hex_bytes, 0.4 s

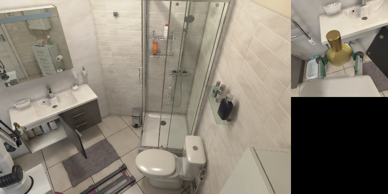R -1275 1368 1204, -39 46 80, 90 0 44, 63. Base. Camera 2299, 0 62 79, 100 -1 0

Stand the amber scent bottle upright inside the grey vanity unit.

6488008E780080080092C800800800
